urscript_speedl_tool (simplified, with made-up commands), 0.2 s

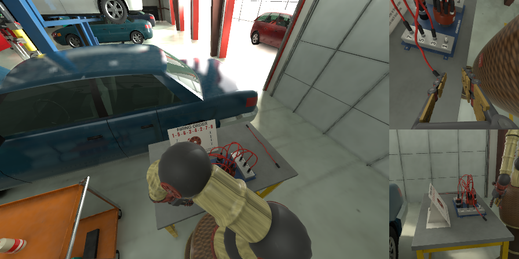R -27 863 259, 50 85 17, 54 -15 -83, 42. Base. Camera 1005, 0 71 70, 100 0 0

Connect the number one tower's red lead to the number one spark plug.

speedl(in_tool([-0.093, -0.057, 0.072, 0.55, -0.01, -1.05]), a=5)
rq_move(174)
set_base([0.000, 0.000, 0.00])
